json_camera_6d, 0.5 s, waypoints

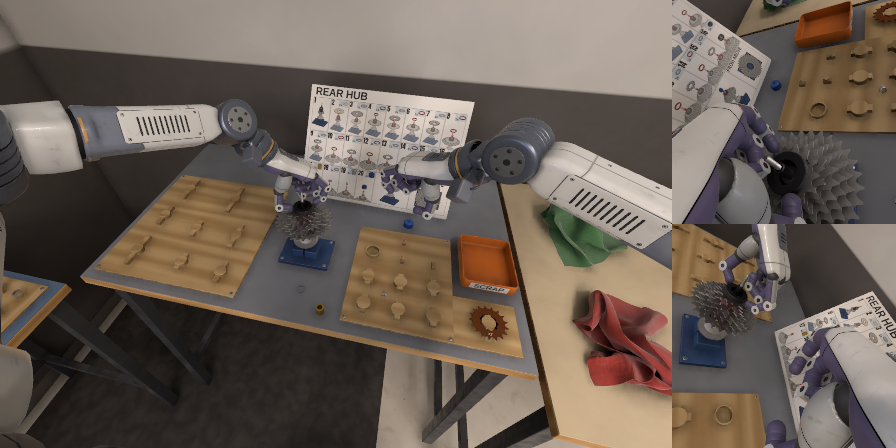R 127 -39 593, -15 59 80, -72 -62 32, 30, tips 16 16 107, 16 79 108, 6 44 75, -10 40 66, -21 39 60. L -70 -33 667, 5 81 58, -94 24 -25, 27, tips 16 -18 106, 16 -76 108, 6 -44 74, -10 -40 66, -21 -39 59. Base. Head 13 45. Camera 591, 0 -70 -71
{"right": {"position": [0.127, -0.039, 0.593], "rotation": [-0.680, 0.522, -0.514, -0.717, -0.618, 0.321], "gripper": 0.030, "thumb": [0.016, 0.016, 0.107], "index": [0.016, 0.079, 0.108], "middle": [0.006, 0.044, 0.075], "ring": [-0.010, 0.040, 0.066], "little": [-0.021, 0.039, 0.060]}, "left": {"position": [-0.070, -0.033, 0.667], "rotation": [0.341, 0.531, -0.776, -0.939, 0.238, -0.249], "gripper": 0.027, "thumb": [0.016, -0.018, 0.106], "index": [0.016, -0.076, 0.108], "middle": [0.006, -0.044, 0.074], "ring": [-0.010, -0.040, 0.066], "little": [-0.021, -0.039, 0.059]}, "base": [0.000, 0.000, 0.000], "head": [0.229, 0.792]}

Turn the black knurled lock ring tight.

{"right": {"position": [0.127, -0.039, 0.593], "rotation": [-0.680, 0.522, -0.514, -0.717, -0.618, 0.321], "gripper": 0.031, "thumb": [0.015, 0.016, 0.107], "index": [0.016, 0.078, 0.108], "middle": [0.006, 0.044, 0.075], "ring": [-0.010, 0.041, 0.065], "little": [-0.021, 0.039, 0.060]}, "left": {"position": [-0.069, -0.032, 0.666], "rotation": [0.843, 0.235, -0.485, -0.517, 0.604, -0.606], "gripper": 0.028, "thumb": [0.016, -0.018, 0.106], "index": [0.016, -0.076, 0.108], "middle": [0.006, -0.044, 0.074], "ring": [-0.010, -0.040, 0.065], "little": [-0.021, -0.039, 0.060]}, "base": [0.000, 0.000, 0.000], "head": [0.229, 0.792]}
